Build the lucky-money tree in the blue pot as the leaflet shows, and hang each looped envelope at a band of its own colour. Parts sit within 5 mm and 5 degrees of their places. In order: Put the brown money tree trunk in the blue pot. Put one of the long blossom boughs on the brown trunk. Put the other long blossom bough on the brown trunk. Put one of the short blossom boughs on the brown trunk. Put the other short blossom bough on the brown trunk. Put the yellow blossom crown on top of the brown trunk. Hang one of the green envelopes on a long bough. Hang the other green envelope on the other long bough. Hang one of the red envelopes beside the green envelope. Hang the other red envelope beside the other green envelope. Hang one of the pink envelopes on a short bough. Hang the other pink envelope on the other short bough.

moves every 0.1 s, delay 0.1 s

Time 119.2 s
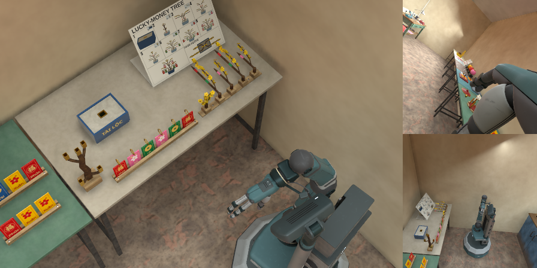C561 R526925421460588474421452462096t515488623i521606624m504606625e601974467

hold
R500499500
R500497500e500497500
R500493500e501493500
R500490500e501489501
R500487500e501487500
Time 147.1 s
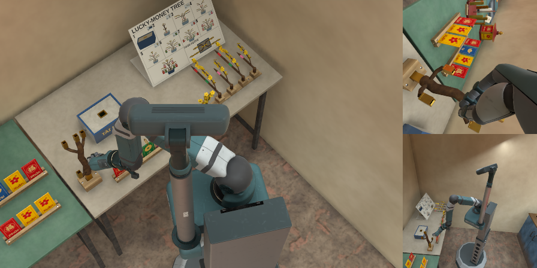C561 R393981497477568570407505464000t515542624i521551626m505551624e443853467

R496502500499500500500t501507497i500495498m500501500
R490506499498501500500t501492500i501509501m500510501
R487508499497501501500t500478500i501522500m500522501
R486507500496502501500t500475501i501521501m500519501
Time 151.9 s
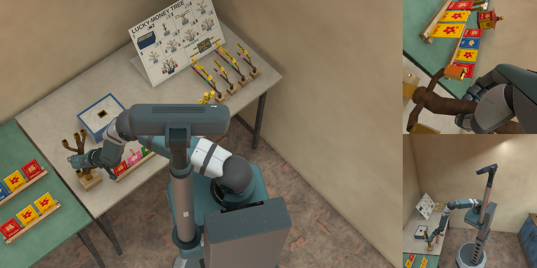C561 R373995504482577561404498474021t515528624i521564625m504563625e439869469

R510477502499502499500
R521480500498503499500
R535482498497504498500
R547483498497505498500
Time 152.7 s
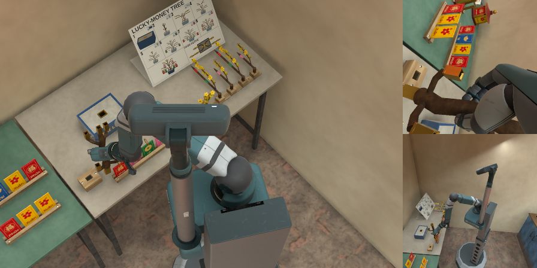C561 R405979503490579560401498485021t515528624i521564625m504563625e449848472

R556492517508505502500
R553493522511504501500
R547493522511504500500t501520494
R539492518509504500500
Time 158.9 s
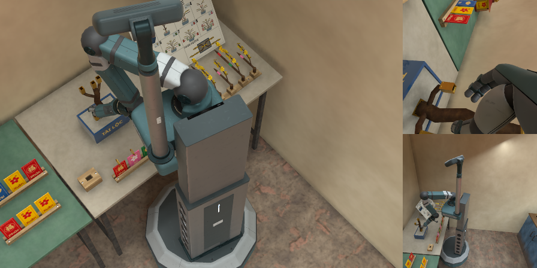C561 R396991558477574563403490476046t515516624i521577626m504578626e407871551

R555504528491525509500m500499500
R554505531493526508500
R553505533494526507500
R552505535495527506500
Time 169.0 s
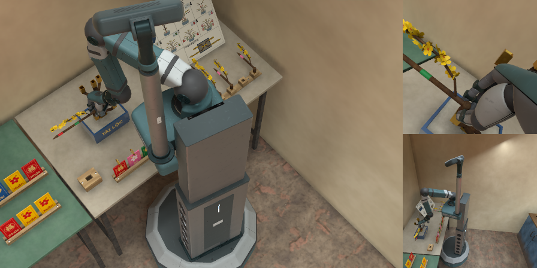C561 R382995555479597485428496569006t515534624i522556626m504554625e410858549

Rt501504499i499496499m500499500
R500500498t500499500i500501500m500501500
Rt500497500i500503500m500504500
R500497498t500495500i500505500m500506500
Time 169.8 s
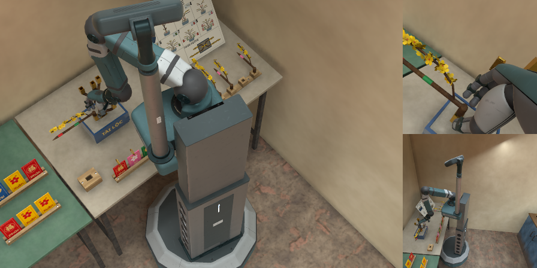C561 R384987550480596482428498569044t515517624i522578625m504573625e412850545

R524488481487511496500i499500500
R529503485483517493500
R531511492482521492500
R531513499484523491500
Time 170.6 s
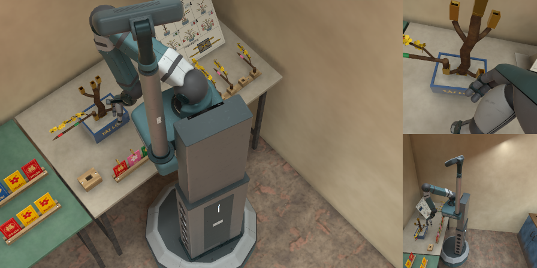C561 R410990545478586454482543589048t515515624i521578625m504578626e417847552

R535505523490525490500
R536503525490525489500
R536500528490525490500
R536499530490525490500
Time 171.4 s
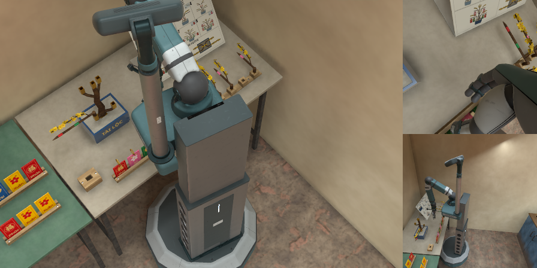C561 R443990568461578450559562551048t515515624i521578625m504578626e446842577

R539495530487525493500
R539495530487525494500
R540496529487525494500
R541497527486525495500
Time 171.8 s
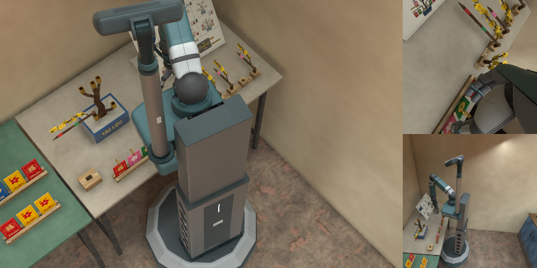C561 R459988579450572452576563517048t515515624i521578625m504578626e467843585

R541500525486524495500
R541503522486524495500
R542506518486524495500
R542509514486525495500
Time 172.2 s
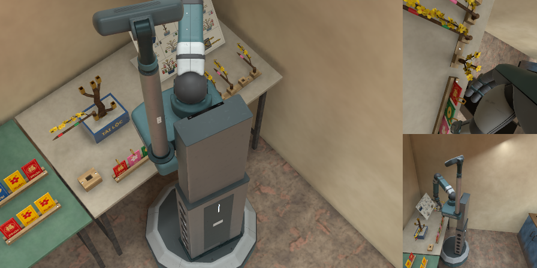C561 R478988588437565458578558474048t515515624i521578625m504578626e487850591

R540513510486525494500
R539516507487524494500
R538519505487524493500
R537522502486524493500
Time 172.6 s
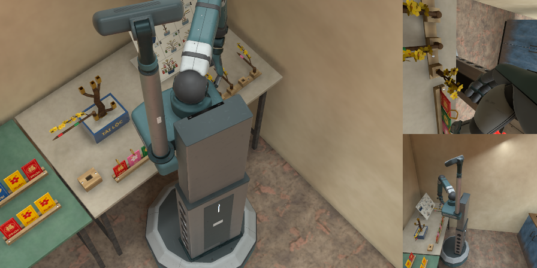C561 R496995591429563469565542437048t515515624i521578625m504578626e505864593

R536526500486524492500
R536528500486523491500
R536530501486523491500
R536532502485522490500
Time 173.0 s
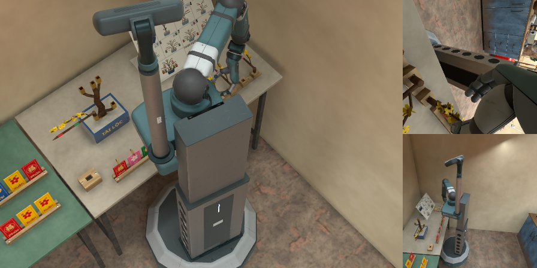C561 R512999591427566481541519411048t515515624i521578625m504578626e519884590

R533530504486519491500
R528526505489515492500
R516516504494508495500
R505505502498503498500
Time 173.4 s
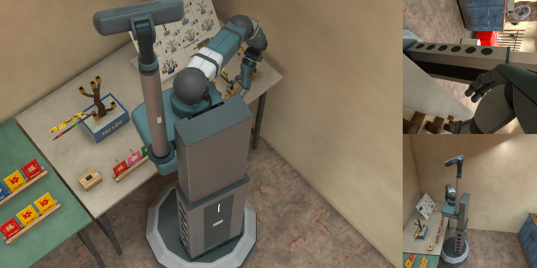C561 R524999592430570485521500402048t515515624i521578625m504578626e525904585

R500500501
hold
B501500500
B508500500
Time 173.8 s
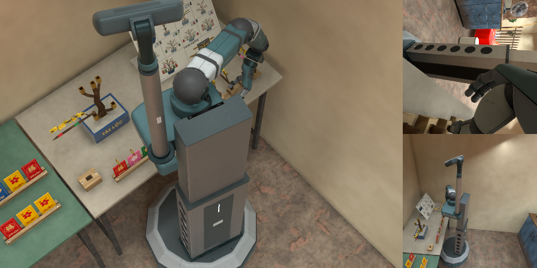C561 R524999592431571485520499402048t515515624i521578625m504578626e525905585

B519500500
B524500500
B517500500
hold
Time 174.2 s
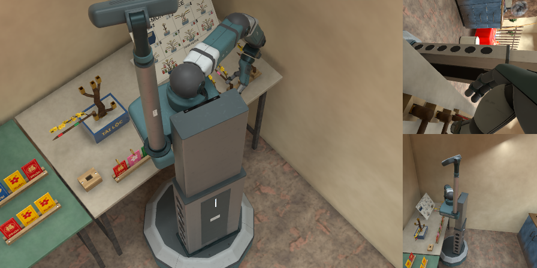C561 R520999600431571485520499402048t515515624i521578625m504578626e522904592

hold
hold
hold
hold
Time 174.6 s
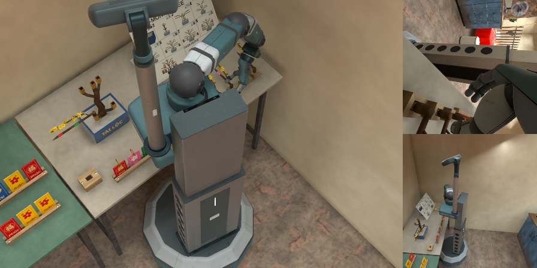C561 R520999599431571485520499402048t515515624i521578625m504578626e522904592

hold
R499501499t500502500i500499500m500498500
R494509499500499500500t500506500i500495500m500494500
R489517498501497500500
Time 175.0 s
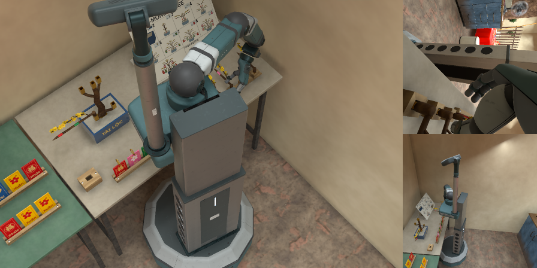C561 R519999599431571485521499402044t515517624i521577625m504576626e521906592

R488519497501497500500t500505500i500495500m500494500
R489517497501497500500t500504500i500495500m500494500
R490514497500497500500t500504500i500496500m500494500
R491511498500498500500t500504500i500496500m500494500
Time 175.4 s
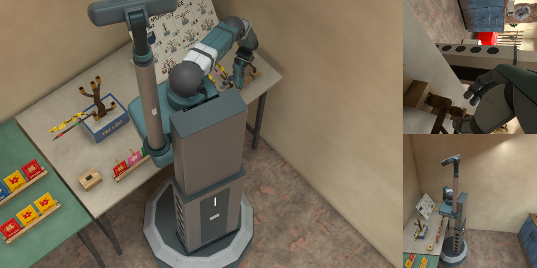C561 R514999598431571482526500403032t515523625i521570625m504568626e517912592

R492508498500498500500t500504500i500496500m500494500
R493507497500498500500t500505500i500496500m500494500
R496505498t500505500i500496500m500494500
Rt500505500i500496500m500494500
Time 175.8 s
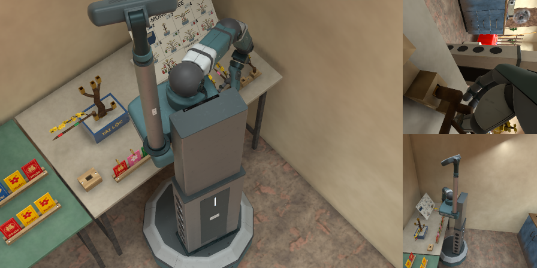C561 R511999597432570480528500404021t516528625i521566625m504561626e515914592

Rt500505500i500496500m500494500
Rt500505500i500495500m500494500
Rt499505500i500495500m500496499
Rt499505500i500495500m500499499
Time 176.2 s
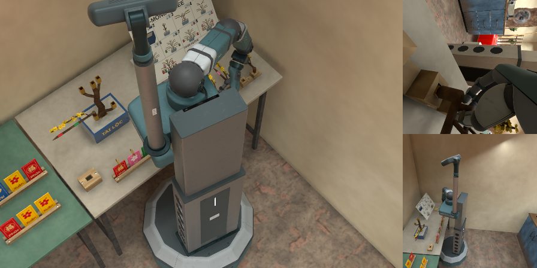C561 R512999597432571480528500404011t516533625i521561625m504556627e515914592

Rt500500499i500495500
Rt500505498i500498499m501496498
Rt501511496i500494497m501493497
Rt501517495i499492496m501492497
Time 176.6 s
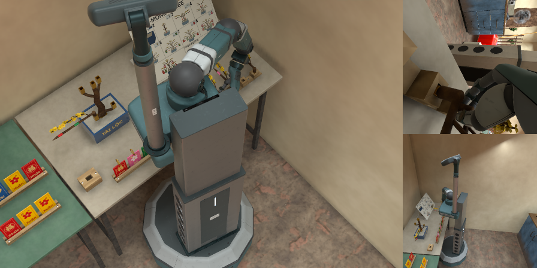C561 R512999597432571480528500404009t516533624i521559625m504556626e515914592

R500499500t501514496i499493498m500494498
R500498500
R500496500
R500491500
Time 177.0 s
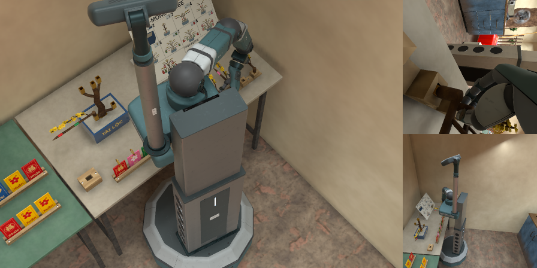C561 R512999597432571480528500404008t516534624i521559625m504556626e515913593

R500485500
R498480503502497502500
R495478508504494505500t501514496i500492497m501494497
R489481514508488509500t500516495i500490496m501493497
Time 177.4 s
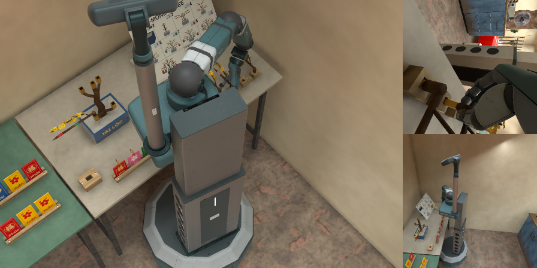C561 R511999599431569479532504405008t516534624i521559625m504555626e515904596

R484486516513483512500t500517494i500489496
R481489515516480512500t500512496i500493497m500495497
R481490512517480512500
R481491508517480511500
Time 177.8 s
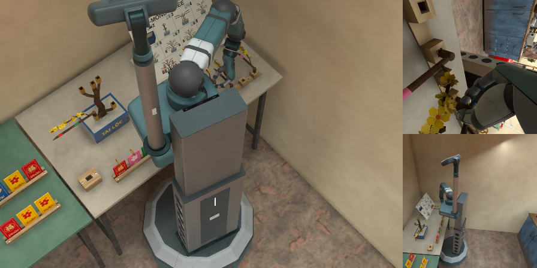C561 R502999606426562473556534425008t516534625i522559625m504555625e509893600

R481492505517479510500i499493498m500495498
R481492504517479509500
R481493502517479508500t500514496i499492498
R481493500517478507500t500516495i499491497m501494498
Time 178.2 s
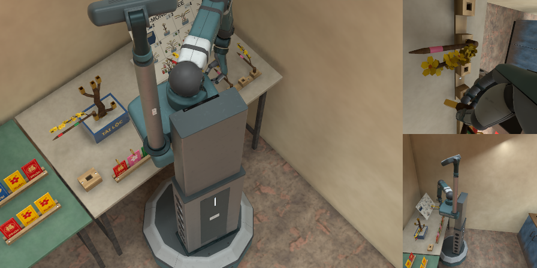C561 R494999607428561466569555453008t516534624i521559625m503555626e502880602

R481492499516478507500t500517494i499489496m501493497
R480492498516477506500
R480493497516477505500
R480493496515477505500t500515495i500491497
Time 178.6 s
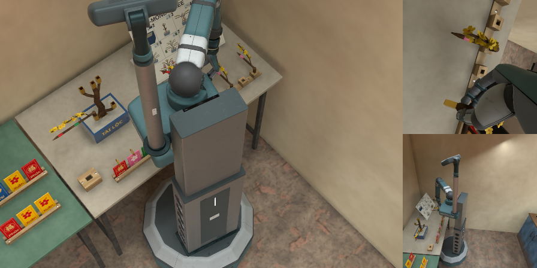C561 R486999606436564458573568493007t516535624i521559625m504555626e494869603

R480493496514476504500t500517494i500490496
R480493495514476504500
R480492494514476503500t500512496i499493497m501494497
R480492493514475503500t500513496
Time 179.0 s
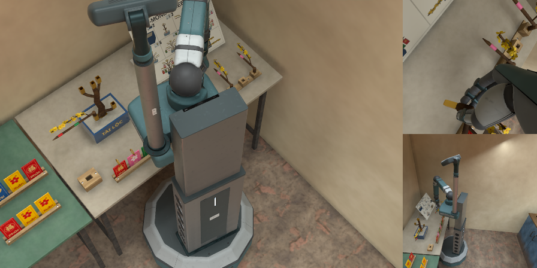C561 R477999604449571452565569533007t515535624i522559625m504556626e485861602

R479493492514475502500t500512496
R479493491514475501500m500494497
R479493491513475501500
R478493491512475501500
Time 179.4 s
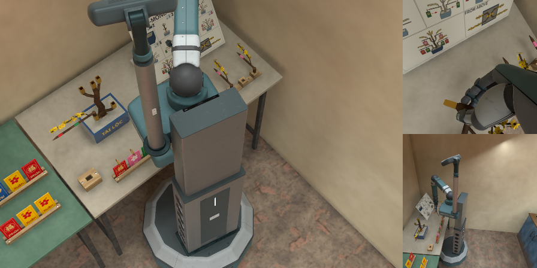C561 R468999601467581451544559568008t515534625i521558625m504555626e476856600

R478492491513475500500
R477493489513475500500
R476493488512475500500
R476493488512475499500
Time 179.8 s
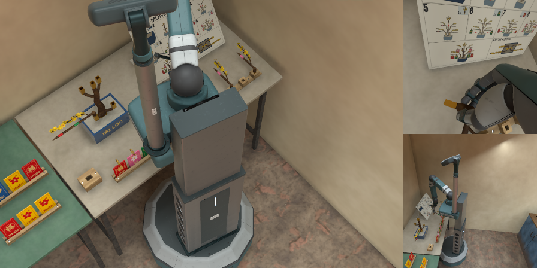C561 R459999597486590459514543589008t515534625i521558625m504555626e466853598

R476493488512475499500
R475493487512474499500t501514495
R475493486512474499500
R476493486513475499500
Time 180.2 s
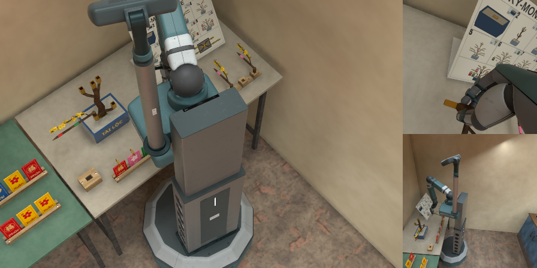C561 R450998593502596474478526594008t515534624i521558625m504555626e454853595

R476493486513475499500
R475493485512475498500t501516495i500492498m500493497
R475494484512475498500t502518494i500491497
R476494484513475498500
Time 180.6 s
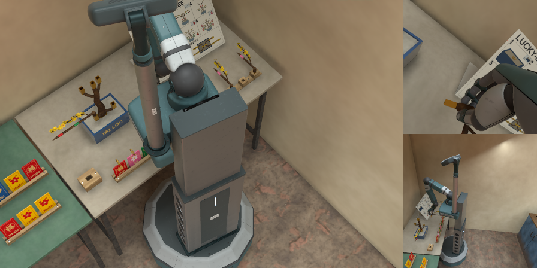C561 R439995587512599498441509580007t515535624i522559625m503555626e442855591

R476493484513475498500
R476493484513475498500i499490496
R475494484514475498500
R475494483514475498500
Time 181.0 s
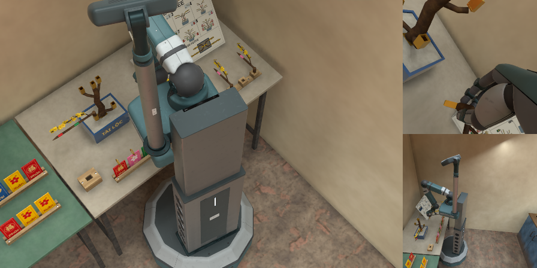C561 R430992583513597520418499558007t515535624i522559625m503555626e429858584

R475493483514475498500
R475493483515476498500
R474494482515476498500
R474494482515476498500
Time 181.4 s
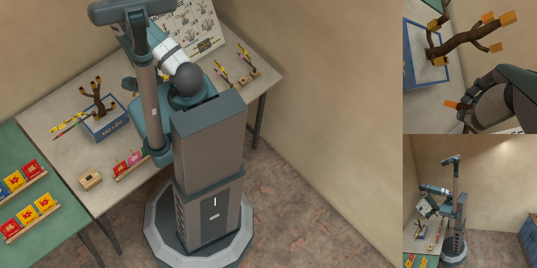C561 R419989577505590544403494523007t515535624i522559625m503555626e418861575

R473494482516476498500
R472494482516476498500
R472495482516477498500
R473500483515479498500t501512497i499493498m501495498
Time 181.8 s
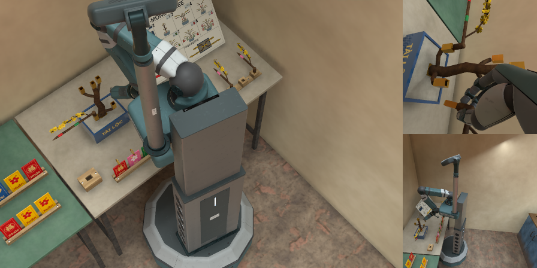C561 R406986571489577563401497487007t516535624i522559625m503555626e409863564

R476504486512482497500
R485503491507489498500t501512496
hold
hold
